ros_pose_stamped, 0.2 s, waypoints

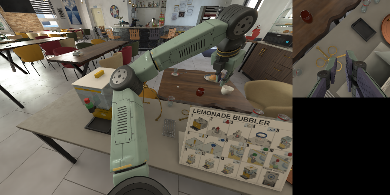R 585 -427 360, 18 -46 -87, -94 -34 -1, 16. Base. Camera 240 -14 578, 77 -13 -62, -16 -99 0
pose: {position: {x: 0.5847, y: -0.4274, z: 0.3598}, orientation: {x: 0.791, y: -0.555, z: 0.212, w: 0.144}}
gripper: {position: 0.0157}
base: {forward: 0.0000, left: 0.0000, turn_left: 0.000}

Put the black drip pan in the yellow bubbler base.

pose: {position: {x: 0.5850, y: -0.4278, z: 0.3594}, orientation: {x: 0.791, y: -0.556, z: 0.212, w: 0.145}}
base: {forward: 0.0510, left: 0.0082, turn_left: -0.060}
